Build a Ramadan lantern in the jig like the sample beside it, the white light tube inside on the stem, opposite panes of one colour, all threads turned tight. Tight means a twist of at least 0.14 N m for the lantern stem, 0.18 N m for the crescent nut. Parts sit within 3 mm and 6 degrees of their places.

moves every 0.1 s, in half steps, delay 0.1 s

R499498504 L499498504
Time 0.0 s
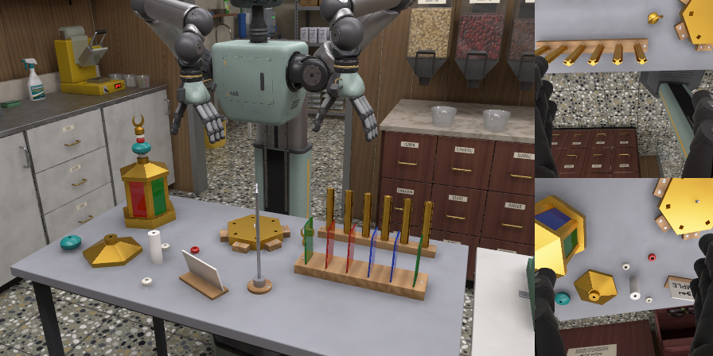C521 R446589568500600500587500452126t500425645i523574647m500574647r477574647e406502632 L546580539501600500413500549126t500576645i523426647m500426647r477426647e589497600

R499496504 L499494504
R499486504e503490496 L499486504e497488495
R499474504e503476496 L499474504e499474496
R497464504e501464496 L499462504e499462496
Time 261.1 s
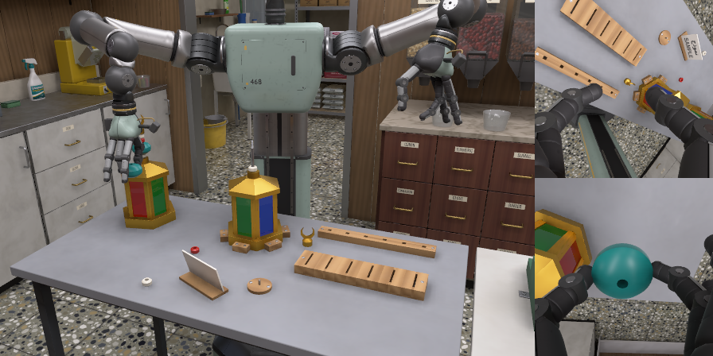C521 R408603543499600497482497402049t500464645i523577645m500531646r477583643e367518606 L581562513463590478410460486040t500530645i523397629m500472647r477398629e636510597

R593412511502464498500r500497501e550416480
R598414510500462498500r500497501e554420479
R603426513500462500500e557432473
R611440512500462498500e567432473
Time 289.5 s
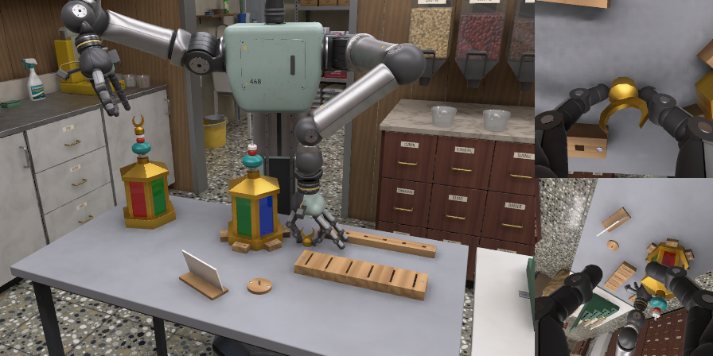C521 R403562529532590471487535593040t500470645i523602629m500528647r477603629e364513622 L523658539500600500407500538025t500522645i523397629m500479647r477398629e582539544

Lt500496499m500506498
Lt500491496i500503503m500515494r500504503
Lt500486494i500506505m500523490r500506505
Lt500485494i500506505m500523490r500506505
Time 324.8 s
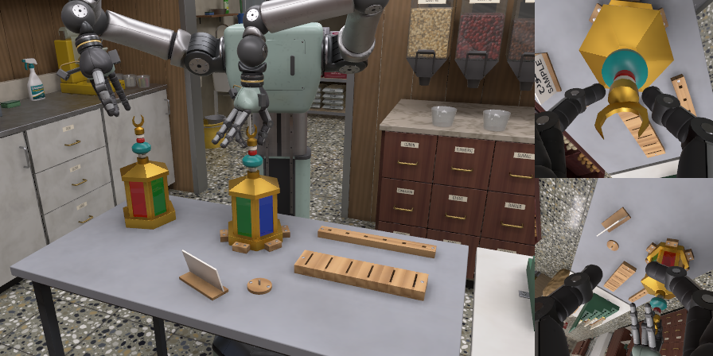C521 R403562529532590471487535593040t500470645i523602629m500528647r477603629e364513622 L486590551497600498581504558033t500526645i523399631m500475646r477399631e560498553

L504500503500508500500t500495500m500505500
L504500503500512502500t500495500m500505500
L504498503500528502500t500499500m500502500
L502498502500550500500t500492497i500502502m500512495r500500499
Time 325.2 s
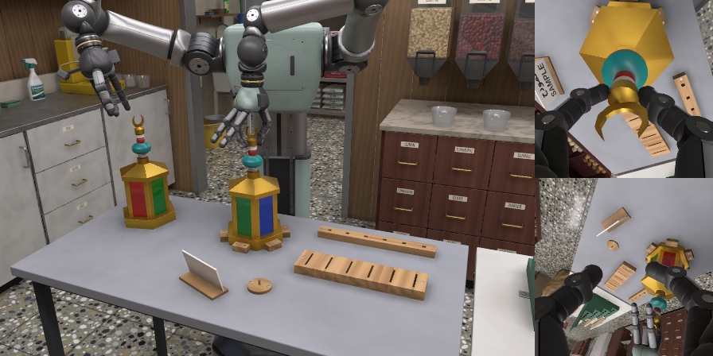C521 R403562529532590471487535593040t500470645i523602629m500528647r477603629e364513622 L486590552497600498585504553024t500521645i523398629m500480647r477399631e561498553

L502498500500580500500t500484493i500506505m500525489r500503502e497486508
L502498502500606500500t500477490m500533483r500506505
L502498502500618500500t500478490i500506505r500506504
L502498502500620500500t500478490i500506505r500504503e491480515
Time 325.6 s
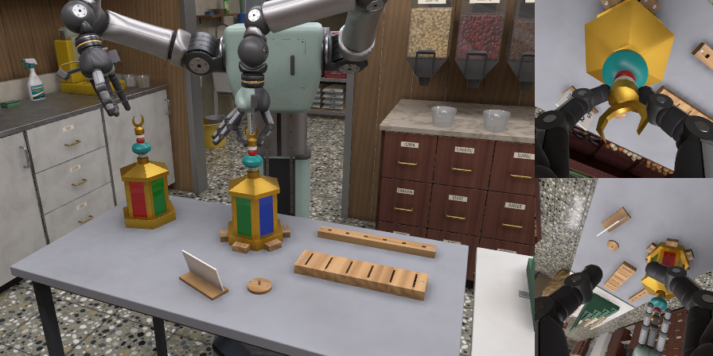C521 R403562529532590471487535593040t500470645i523602629m500528647r477603629e364513622 L486590551496600501599504488020t500519644i523403633m500482646r477406636e561495555

L502498502500620502500i500507505r500503502
L502498502500618502500i500507505e487476518
L502498502500618500500i500506504m500532483
L502498502500618500500i500506504r500499499
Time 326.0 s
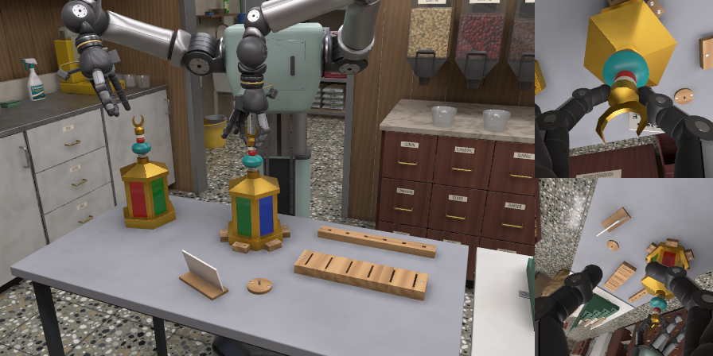C521 R403562529532590471487535593040t500470645i523602629m500528647r477603629e364513622 L486590551497600503563504422019t500519644i523409639m500482646r477412641e559491558

L502498502500604500500
L502498502500588502500e483478519
L504498503500582502500
L503498505500580500500
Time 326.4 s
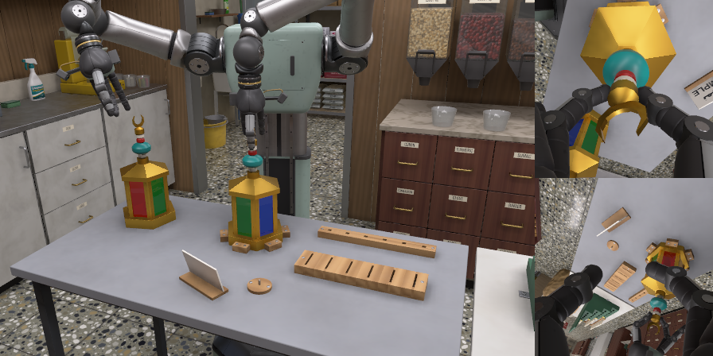C521 R403562529532590471487535593040t500470645i523602629m500528647r477603629e364513622 L486590551501600505489505401019t500519644i523415642m500482646r477415643e555486562

L501498504498580500500
L502498502500582500500
L504496503500582500500e482480521
L504498503500582502500
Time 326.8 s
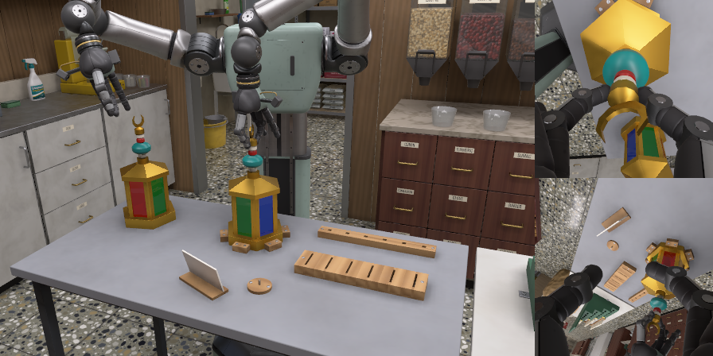C521 R403562529532590471487535593040t500470645i523602629m500528647r477603629e364513622 L486590551503600503435504424019t500519644i523415642m500482646r477416643e552482566

L503498505500580502500
L504498503500580500500
L502498502500580500500e480482525
L504498503500582500500
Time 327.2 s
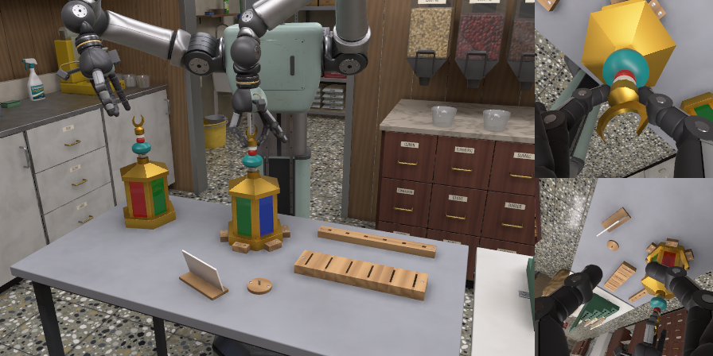C521 R403562529532590471487535593040t500470645i523602629m500528647r477603629e364513622 L486590551504600501403504475019t500519644i523415643m500482646r477416643e549478570

L503498505500582500500
L504498503500580500500
L504498503500580502500
L504498503500580502500
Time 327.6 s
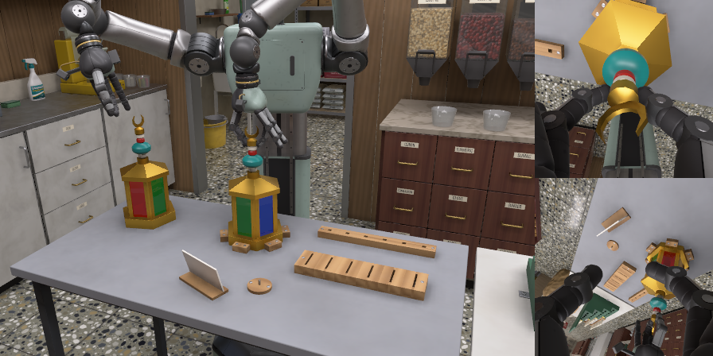C521 R403562530532590471487535593040t500470645i523602629m500528647r477603629e364513622 L486590551504600499406504535019t500519644i523415643m500482646r477416643e546474575

L504498503500580500500e486486524
L504498503500582500500e492492513
L504498503500582500500e502498500
L504498503500578502500
